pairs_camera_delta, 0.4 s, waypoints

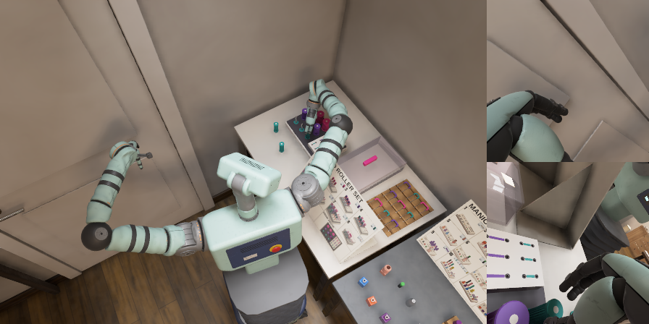R 317 -161 1785, 3 48 88, -36 83 -44, 32, tips 13 17 105, 18 62 105, 3 62 105. L -416 -21 1484, 8 49 87, 31 81 -49, 81, tips 13 10 103, 18 -89 104, 3 -90 105. Base. Camera 1617, -8 -49 -87

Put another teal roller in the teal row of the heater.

R: position x=-74 y=+16 z=-24 rotation rx=+0.3 ry=+8.3 rz=+11.9 grip=+6 thumb thumb_x=+0 thumb_y=-2 thumb_z=+0 index index_x=+0 index_y=+3 index_z=+0 middle middle_x=+0 middle_y=+2 middle_z=+0 | L: position x=+0 y=+1 z=-1 rotation rx=+0.1 ry=+0.2 rz=-0.1 | base forward=+0 left=+0 turn_left=+0.1
